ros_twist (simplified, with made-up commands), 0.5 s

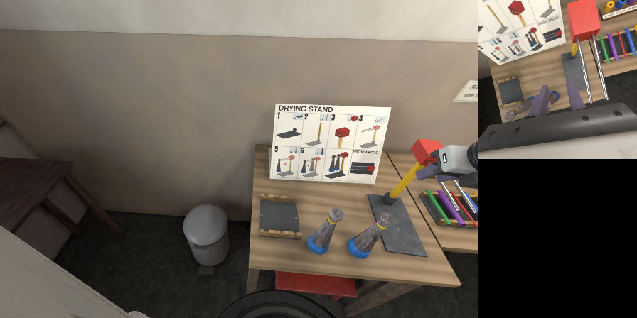R 722 -235 308, 42 12 -90, 29 -96 0, 34. Base. Camera 243 35 685, 64 30 -71, 43 -90 0

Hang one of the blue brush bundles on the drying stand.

twist: {linear: {x: -0.125, y: 0.074, z: -0.087}, angular: {x: -0.09, y: 0.30, z: 0.00}}
gripper: {position: 0.034}
cmd_vel: {linear: {x: 0.000, y: 0.000}, angular: {z: 0.000}}
